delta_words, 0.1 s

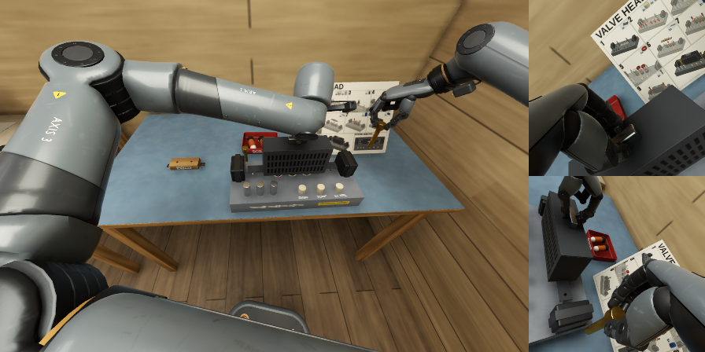R 358 297 469, 0 100 0, -75 0 66, 15, tips 16 33 123, 25 63 124, 6 65 124, -14 43 56. L 107 338 457, 0 100 0, 4 0 -100, 10, tips 17 -33 123, 25 -59 125, 6 -59 125, -14 -43 57. Camera 1357, 0 75 66, 100 0 0

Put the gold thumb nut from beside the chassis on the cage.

R up 1 near 1 tipaway 0 close 15t505534484i498481493m500481491r500500500 L up 2 near 1 close 10t505465483i498519492m500518491r500500500
